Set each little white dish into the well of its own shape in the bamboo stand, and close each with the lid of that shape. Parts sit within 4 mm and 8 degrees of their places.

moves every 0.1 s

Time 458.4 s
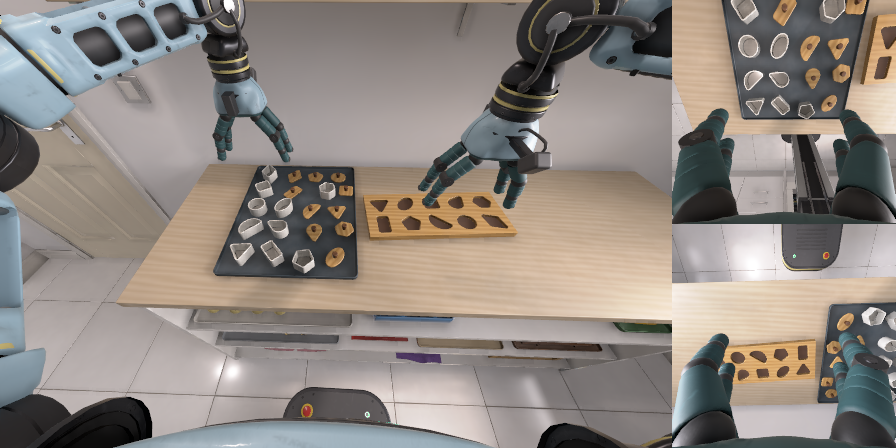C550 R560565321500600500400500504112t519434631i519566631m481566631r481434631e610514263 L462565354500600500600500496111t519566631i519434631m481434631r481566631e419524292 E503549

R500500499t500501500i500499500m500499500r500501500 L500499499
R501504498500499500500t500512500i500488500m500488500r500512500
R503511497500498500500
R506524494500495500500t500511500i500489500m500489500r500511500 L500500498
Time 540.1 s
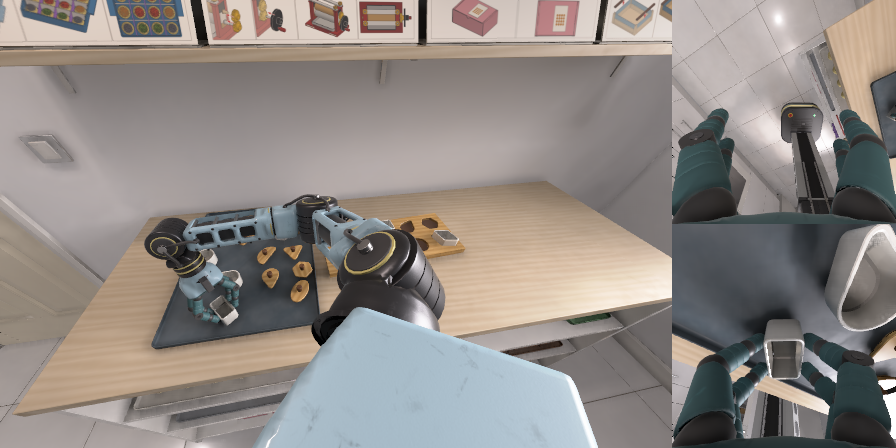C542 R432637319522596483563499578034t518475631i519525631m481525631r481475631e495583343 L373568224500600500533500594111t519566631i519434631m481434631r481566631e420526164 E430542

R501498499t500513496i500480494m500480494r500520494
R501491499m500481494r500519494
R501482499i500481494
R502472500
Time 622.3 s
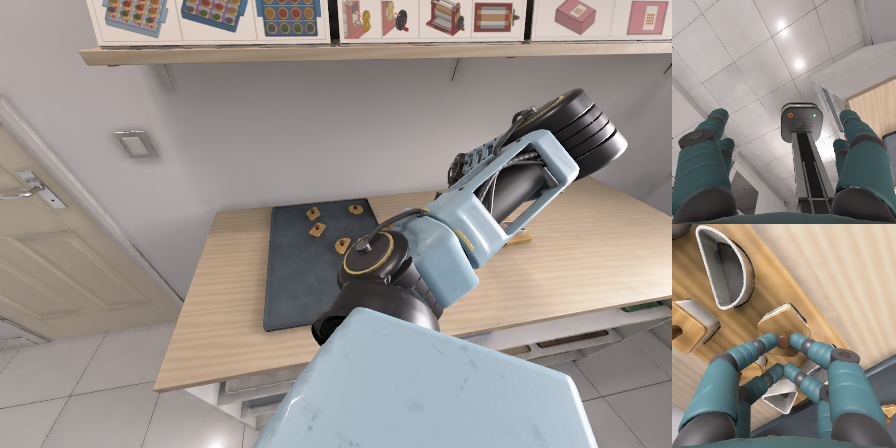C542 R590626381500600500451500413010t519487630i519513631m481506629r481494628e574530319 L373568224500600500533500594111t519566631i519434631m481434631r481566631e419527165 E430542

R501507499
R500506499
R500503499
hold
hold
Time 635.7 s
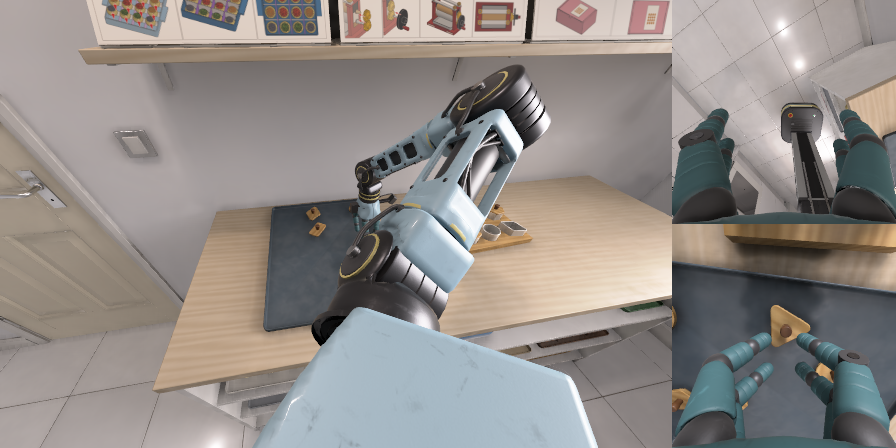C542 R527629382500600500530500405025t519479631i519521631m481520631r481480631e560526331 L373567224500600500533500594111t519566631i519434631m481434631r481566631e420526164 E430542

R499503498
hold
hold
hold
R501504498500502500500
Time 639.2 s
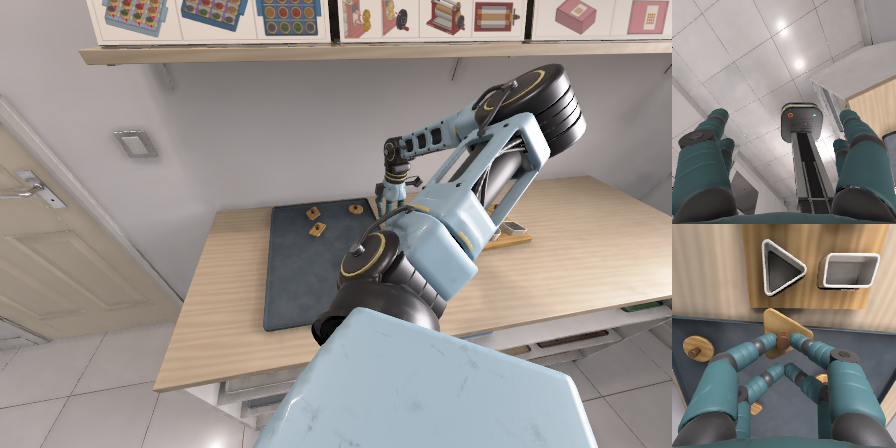C542 R548618390500600500525500403011t519486631i519512631m481506629r481493629e566525325 L373567224500600500533500594111t519566631i519434631m481434631r481566631e419527164 E430542

R537502513t500509497i500487495m500492497r500507497
R525503508501501499500i500485494m500491496r500509496
R514502504t500510496i500484493m500491495
Rt500506498i500489496m500496498r500505498
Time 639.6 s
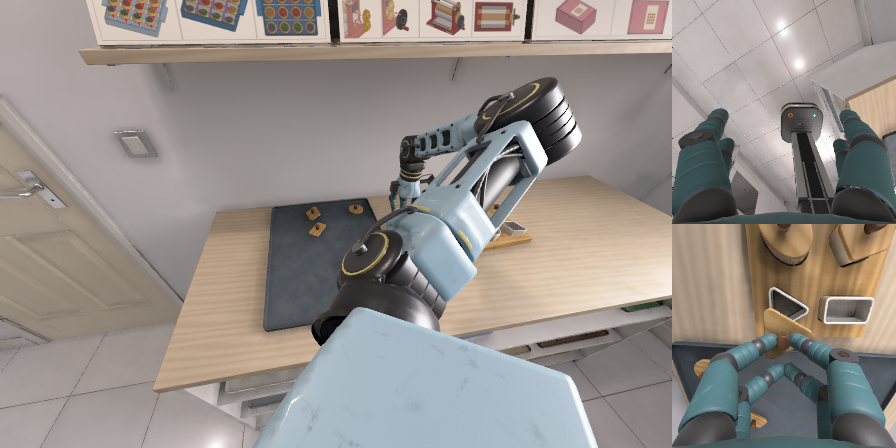C542 R558619394500600500525500403010t519486631i519512631m481505629r481494629e567528326 L373567224500600500533500594111t519566631i519434631m481434631r481566631e419527164 E430542

Rt500504499i500494498m500500499r500501500
hold
Ri500493497
Rr500501499
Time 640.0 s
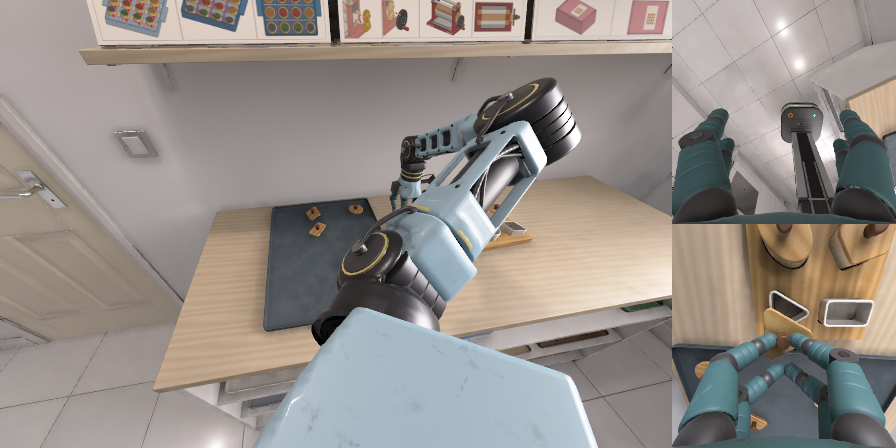C542 R558619394500600500524500403011t519486631i519513631m481507629r481493629e567528326 L373568224500600500533500594111t519566631i519434631m481434631r481566631e419527165 E430542

R504501499500499500500
R510505500
R513510501499498501500
R513514501
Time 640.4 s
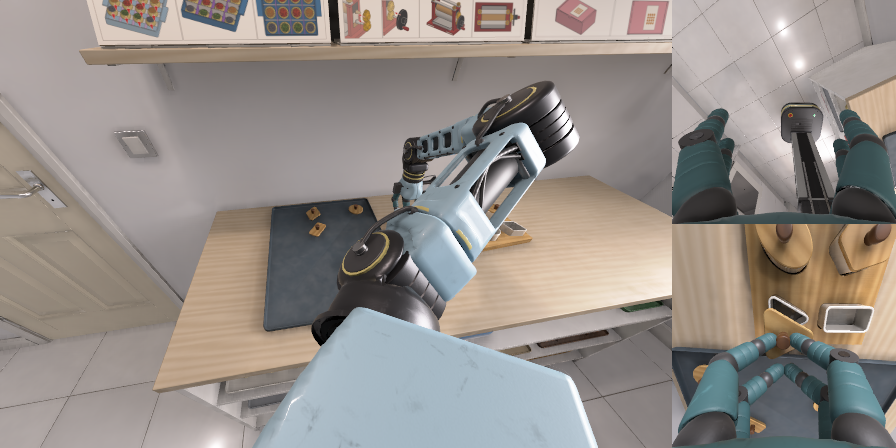C542 R560621394500600500526500403011t519486631i519513631m481507629r481493629e568530327 L373567224500600500533500594111t519566631i519434631m481434631r481566631e419527165 E430542

R510515500500498500500
R505513499
R502511499
R501509498500500500500
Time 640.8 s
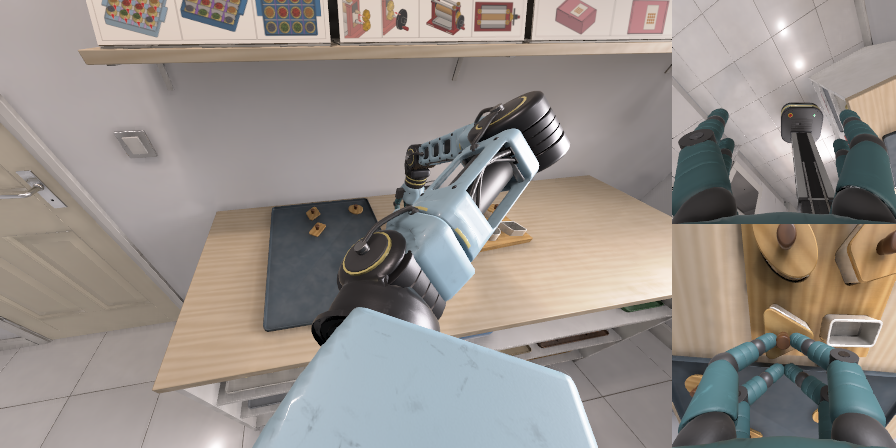C542 R563626394500600500527500404011t519486631i519513631m481507629r481493629e568532328 L373567224500600500533500594111t519566631i519434631m481434631r481566631e419527164 E430542

R501507498
R500506499
R500504499
hold
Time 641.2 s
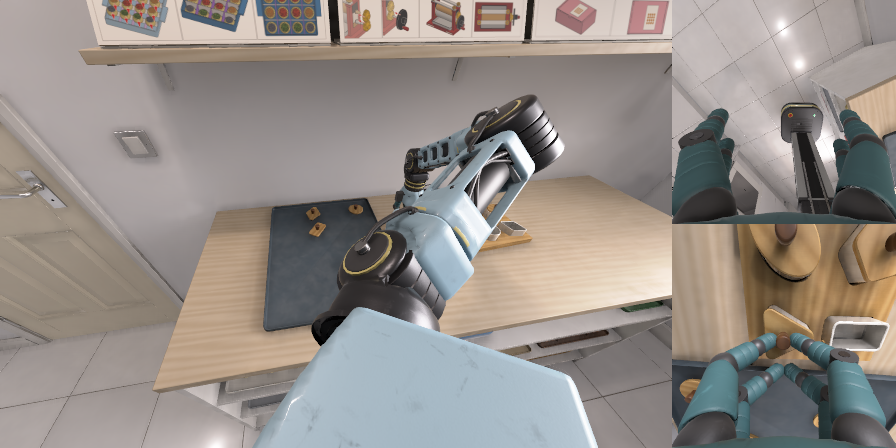C542 R563628394500600499527499404011t519486631i519513631m481507629r481493629e568533329 L373567224500600500533500594111t519566631i519434631m481434631r481566631e419527165 E430542

Rt500505498i499492497m500497499r500502499
Rt500506498i499491497m500496499r500504499
Rt500507497i499489495m500494498r500505498
Rt500508497i499487495m500493497r500507497
Rt500506498i499490496m500494498r500505498
Rt500502499i500497499m500499499r500502499
Rt500499500i500501500m500502500r500499500
Rt500496500i500503500m500504500r500496500
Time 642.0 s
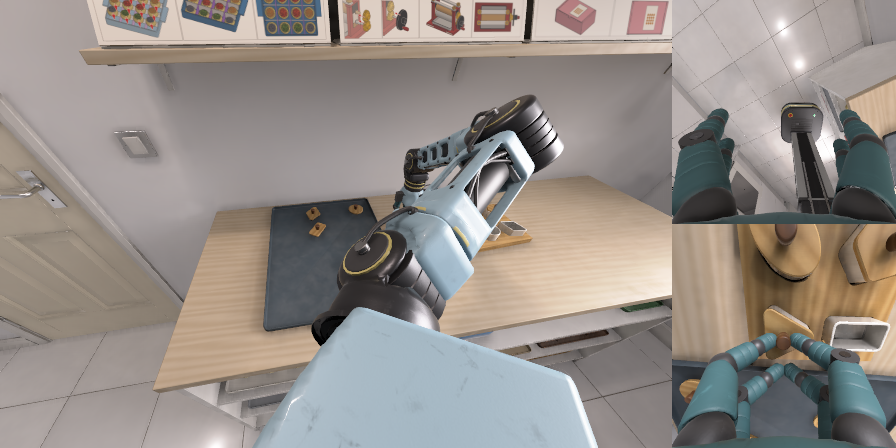C542 R563628395500600499527500404012t519486630i519514631m481507629r481493629e567533329 L373568224500600500533500594111t519566631i519434631m481434631r481566631e419527165 E430542

Rt500495500i500505500m500505500r500494500
Rt500493500i500507500m500510501r500490501
Rt500497500i500505500m500510502r500491502
Rm500508502r500493502
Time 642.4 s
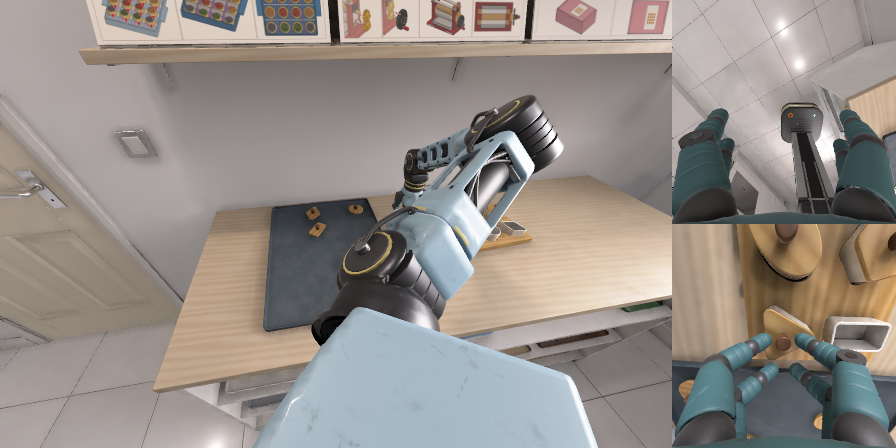C542 R563628394500600499527499404025t519479631i519520631m481515630r481484630e567534329 L373567224500600500533500594111t519566631i519434631m481434631r481566631e419527164 E430542

R501498499m500505501r500495501
R501492499
R499485499500499500500
R490480501500495500500
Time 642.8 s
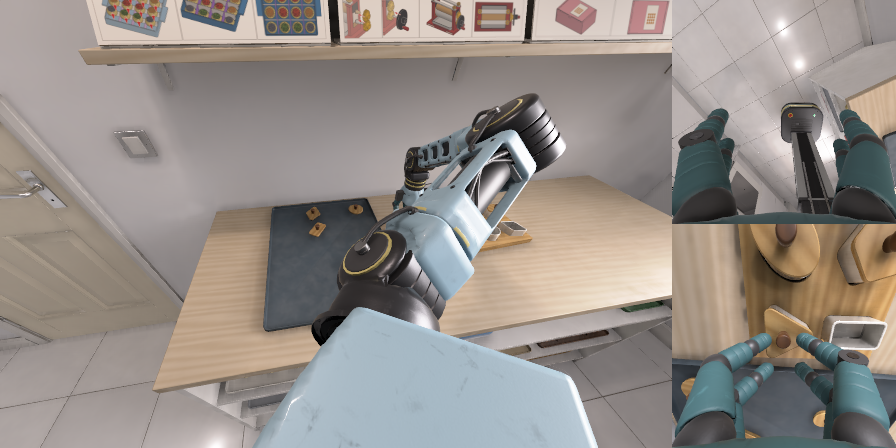C542 R563626394500600499527499404025t519480631i519521631m481520631r481480631e568533329 L373567224500600500533500594111t519566631i519434631m481434631r481566631e419527164 E430542

R477479505500490500500
R461483509500483500500e493499507
R447489513500478500500e489505514
R438495515500474500500
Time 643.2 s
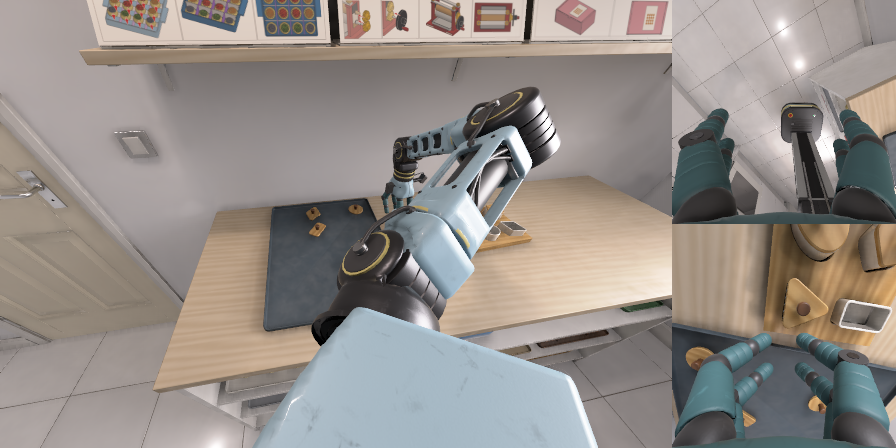C542 R551621397500600499543499410025t519480631i519521631m481520631r481480631e565532331 L373568224500600500533500594111t519566631i519434631m481434631r481566631e419527165 E430542

R435498515500472500500
R434499515501472501500
R434499515501472501500
R434499514501472501500
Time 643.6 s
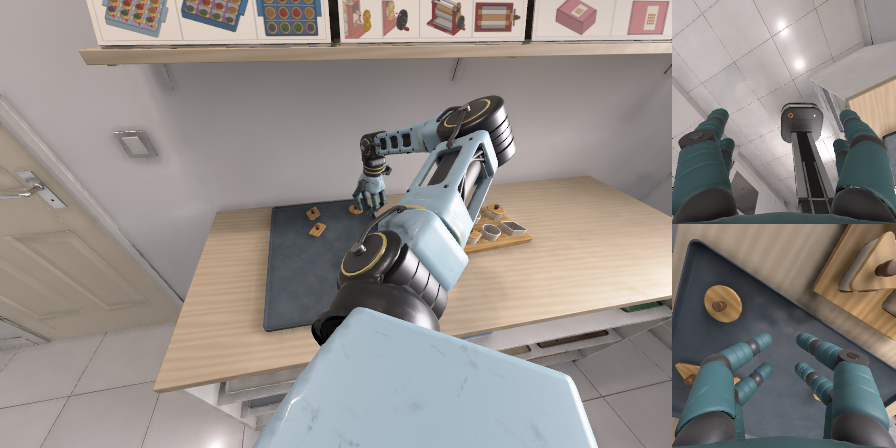C542 R529620403501600499570499429025t519480631i519521631m481520631r481480631e558536338 L373568224500600500533500594111t519566631i519434631m481434631r481566631e419527164 E430542

R434500515501472501500
R434502515500472501500
R434504515500472501500
R435507515501472501500
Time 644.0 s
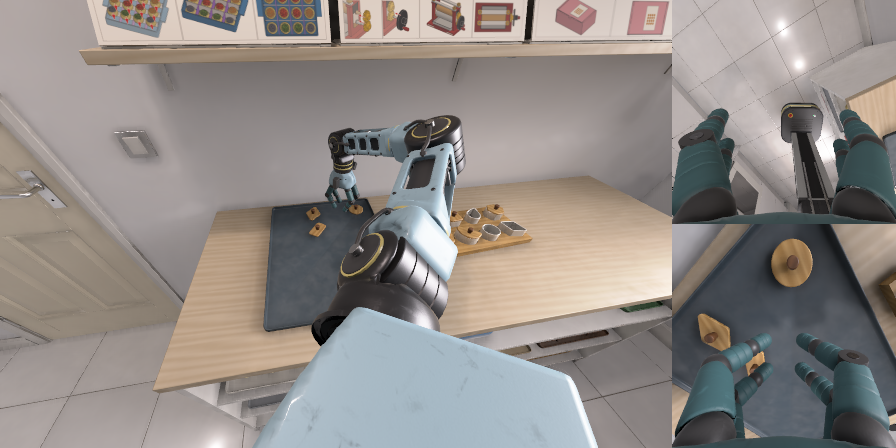C542 R506621408501600499590499456025t519480631i519521631m481520631r481480631e547546347 L373568224500600500533500594111t519566631i519434631m481434631r481566631e420527164 E430542

R436511515501473501500
R442516513501475501500
R450519511501479500500
R464519507502485500500
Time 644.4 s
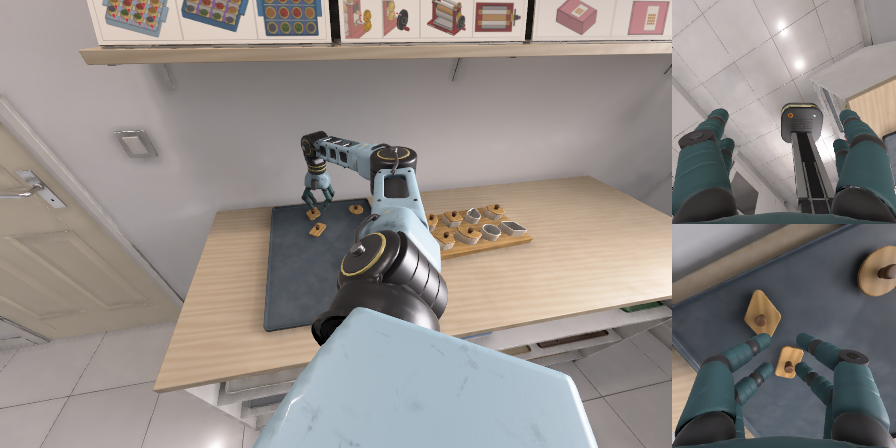C542 R488625413500600499598500481025t519480631i519521631m481520631r481480631e532561352 L373568223500600500533500594111t519566631i519434631m481434631r481566631e420526164 E430542

R477515504502490500500
R489509501
hold
hold
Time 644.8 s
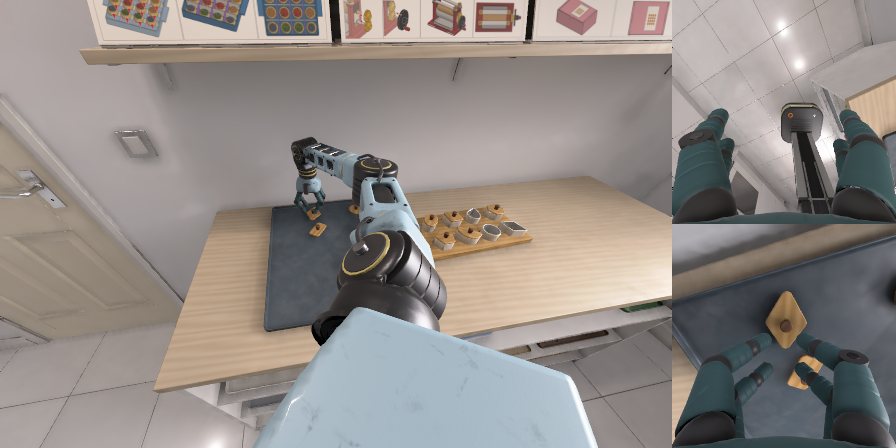C542 R480630415500600500600500493025t519480631i519521631m481520631r481480631e525566353 L373568223500600500533500594111t519566631i519434631m481434631r481566631e420526164 E430542

hold
hold
R502504502500501500500
R504509504500502500500
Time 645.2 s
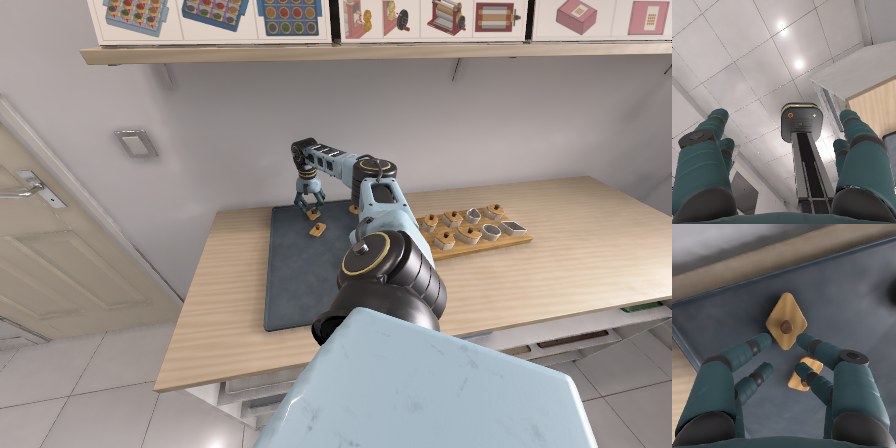C542 R480631415500600500600500492025t519480631i519521631m481520631r481480631e525566353 L373568223500600500533500594111t519566631i519434631m481434631r481566631e420526164 E430542

R504514504
R503516502
R502515500
R501511499
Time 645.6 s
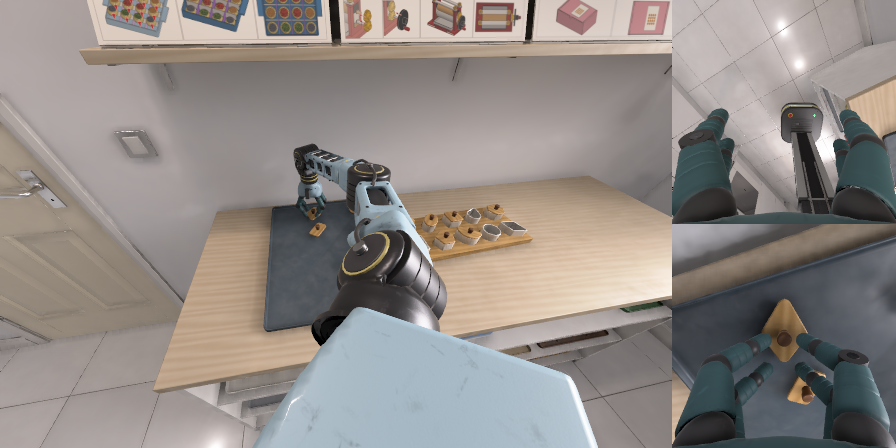C542 R481636416500600500600500491025t519480631i519521631m481520631r481480631e522568352 L373568223500600500533500594111t519566631i519434631m481434631r481566631e420526164 E430542

R501506498
hold
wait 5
R501498498
hold
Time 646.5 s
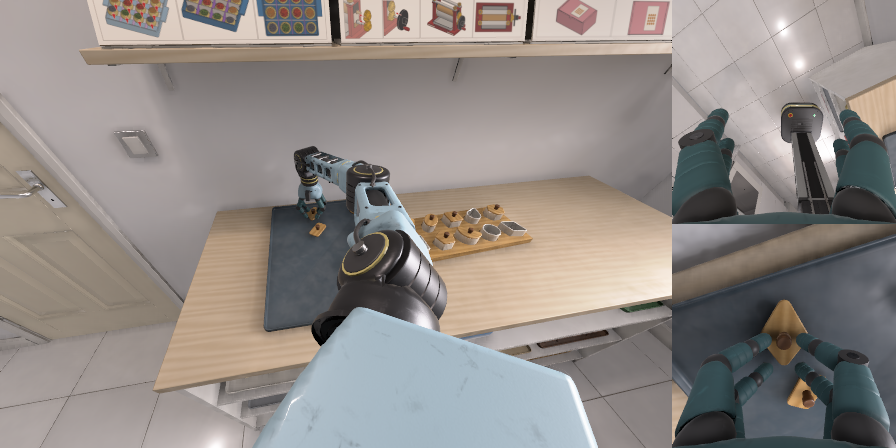C542 R481638416500600500600500491025t519480631i519521631m481520631r481480631e522569352 L373568223500600500533500594111t519566631i519434631m481434631r481566631e420526164 E430542

hold
hold
Rt500510500i500490500m500490500r500510500
Rt500502500i500496499m500496499r500504499
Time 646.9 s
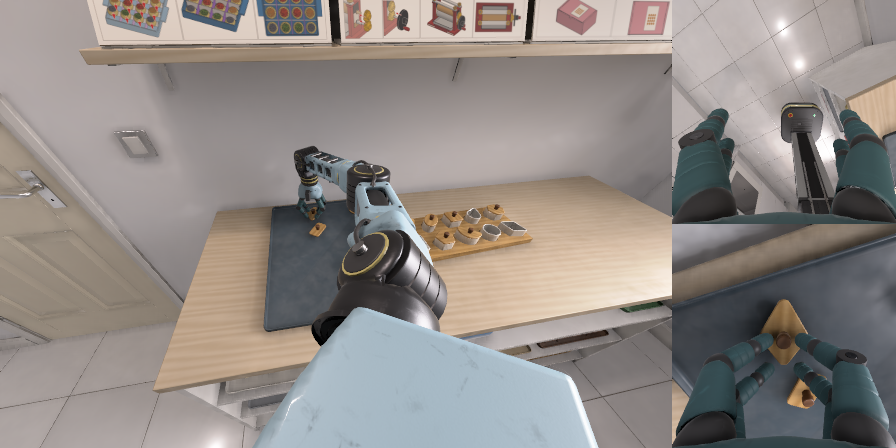C542 R481637416500600500600500491017t519484631i519517631m481516631r481483631e522569352 L373568223500600500533500594111t519566631i519434631m481434631r481566631e420526164 E430542

Rt500502500i500496500m500497500r500503500
Rt500504500i500495500m500496500r500504500
Rt500504501i500496501m500497501r500503501
Rt500504500i500496500m500496500r500504500
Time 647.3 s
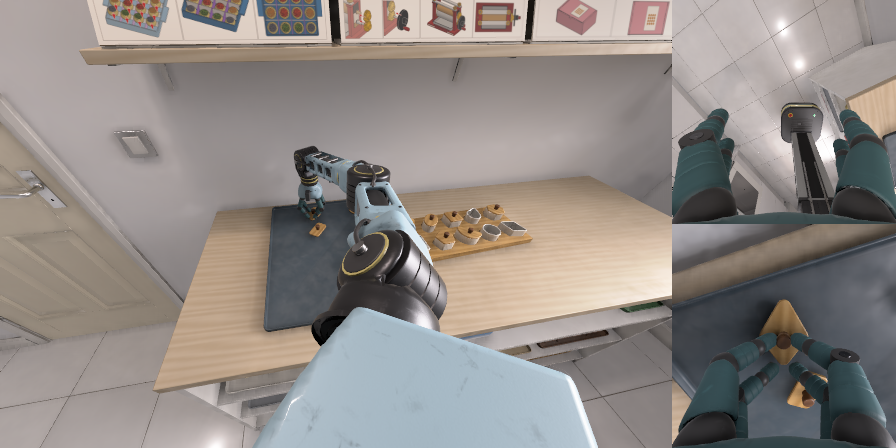C542 R481637416500600500600500491012t519486632i519514632m481513631r481487631e522569352 L373568223500600500533500594111t519566631i519434631m481434631r481566631e420526164 E430542

Rt500502499i500496498m500498499r500502499
Rt500506497i500490495m500493496r500507496
Rt500510496i500484493m500487494r500513494
Rt500510496i500484493
R501494498t500511496i500483493m500491496r500509496
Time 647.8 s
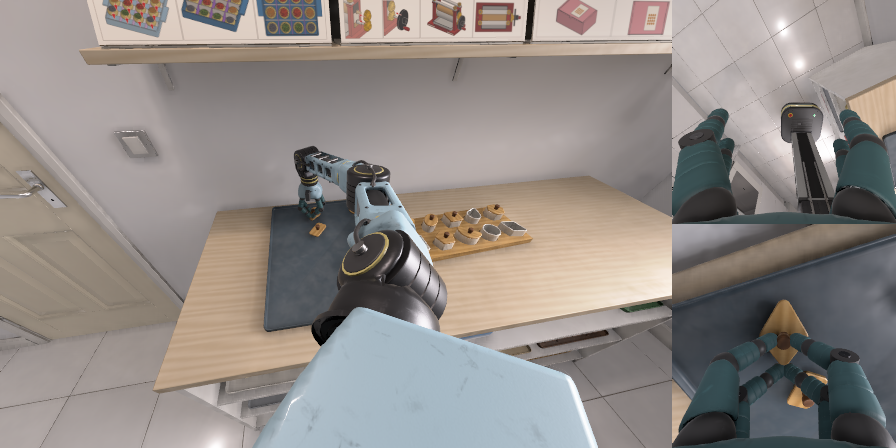C542 R481637416500600500600500491010t519487631i519513631m481506628r481494628e522569352 L373568223500600500533500594111t519566631i519434631m481434631r481566631e420526164 E430542

R501486498
R501473498
R501460498
R506456497500503500500
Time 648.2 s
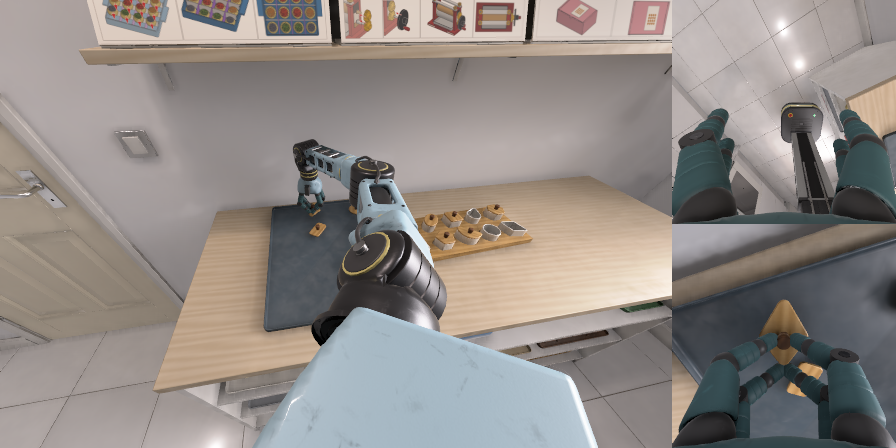C542 R481630416500600500600500491010t519487631i519513631m481506628r481494628e524566353 L373568223500600500533500594111t519566631i519434631m481434631r481566631e420526164 E430542

R515460495500508500500
R531470492500514500500
R548480488500522500500
R561488485499528500500e551460487
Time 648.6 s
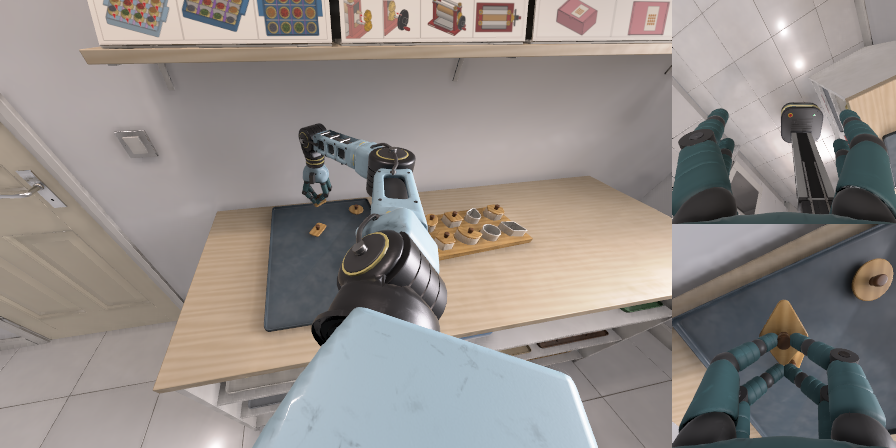C542 R490619414500600501597500477010t519487631i519513631m481506628r481494628e535558352 L373568223500600500533500594111t519566631i519434631m481434631r481566631e420526164 E430542

R567493483499532501500e549458482
R570496482499533501500
R570499482499533500500
R571499483499533500500
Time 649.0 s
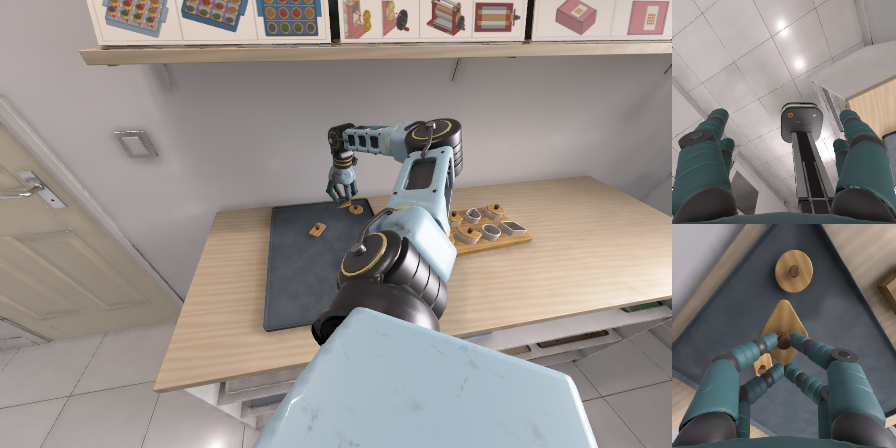C542 R512618409500600501583501444010t519487631i519513631m481506628r481494628e550544345 L373568223500600500533500594111t519566631i519434631m481434631r481566631e420527164 E430542

R571499483499533500500
R571499483499533500500
R570499483499533500500
R570499484500533500500e522487477
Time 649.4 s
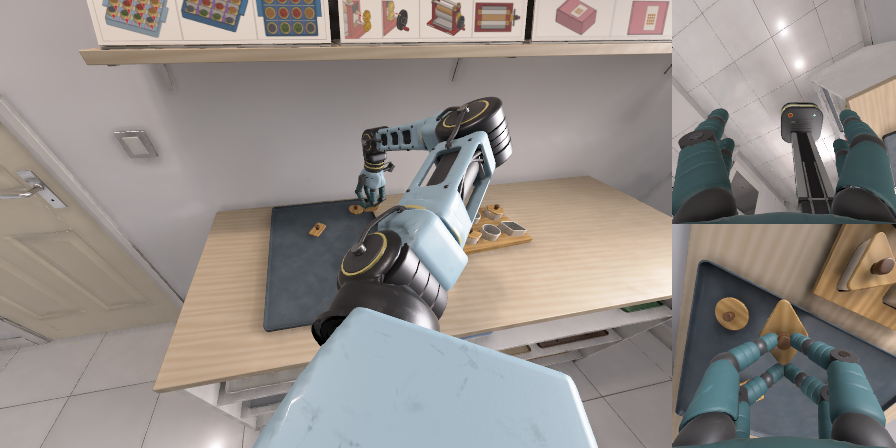C542 R535618404500600500555500416010t519487631i519513631m481506628r481494628e560535337 L373568224500600500533500594111t519566631i519434631m481434631r481566631e419527164 E430542

R569499484500533500500e520490478
R569499483500533500500e519493479
R570498483499532499500e516496482
R570498483499532499500
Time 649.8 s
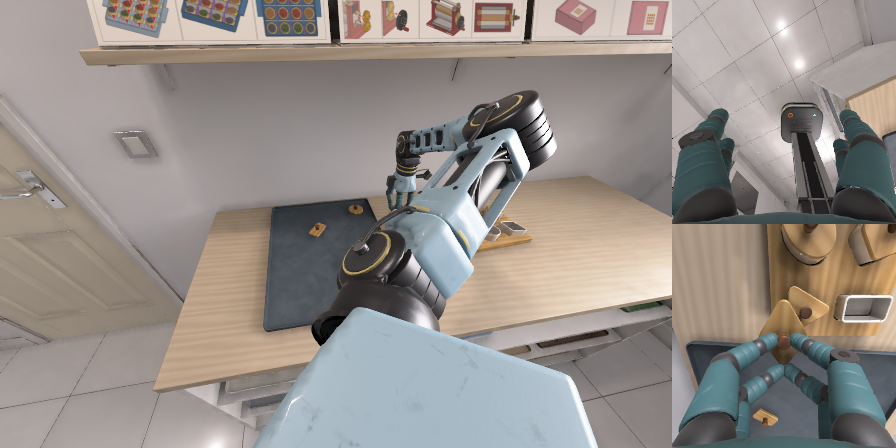C542 R559618399499600500519501402010t519487631i519513631m481506628r481494628e567532329 L373568224500600500533500594111t519566631i519434631m481434631r481566631e419527164 E430542

R569499484500532499500
R569499484500533500500
R569499484500532500500
R567499484500531499500
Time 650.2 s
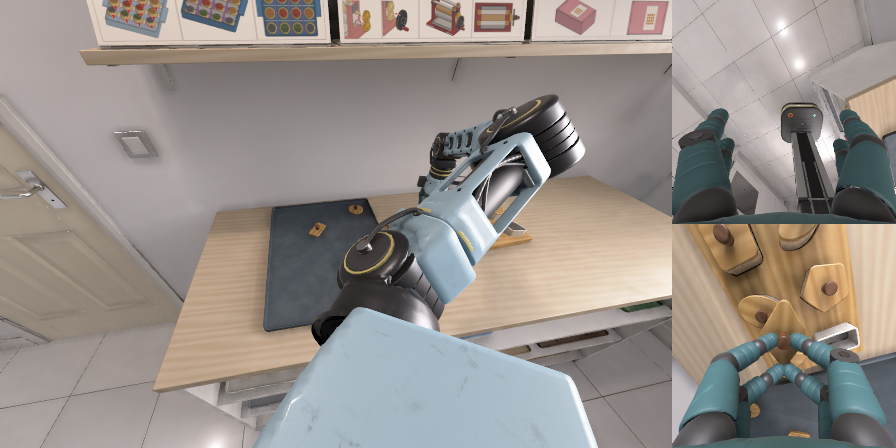C542 R582618395499600500481500402010t519487631i519513631m481506628r481494628e571533325 L373568224500600500533500594111t519566631i519434631m481434631r481566631e419527164 E430542

R562499485500529499500
R551499487500524499500
R537499490500517499500
R523499494500511499500
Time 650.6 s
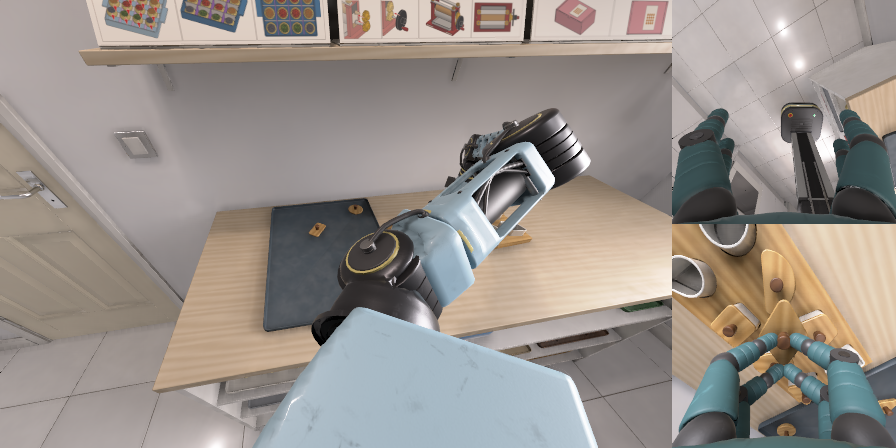C542 R600618391499600500453500412010t519487631i519513631m481506628r481494628e573536324 L373568224500600500533500594111t519566631i519434631m481434631r481566631e419527165 E430542

hold
hold
hold
R501499499
hold
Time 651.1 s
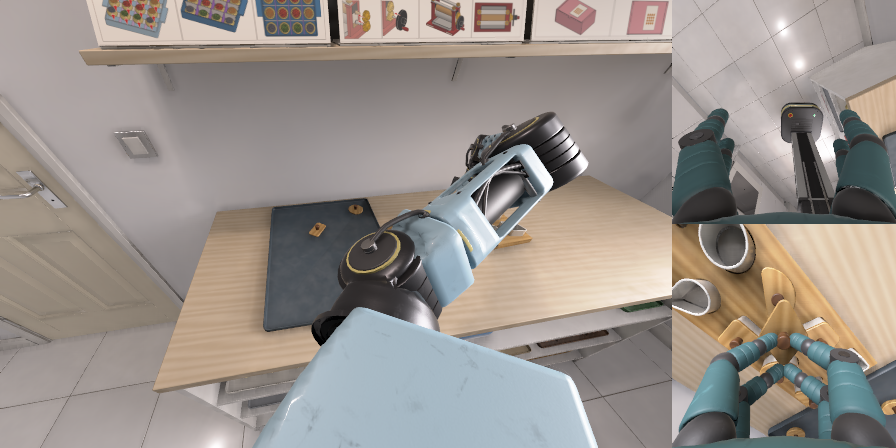C542 R603618390500600500449500414010t519487631i519513631m481506628r481494628e573537324 L373568224500600500533500594111t519566631i519434631m481434631r481566631e419527165 E430542

B499500500
B493496500
B482490501
B470484501
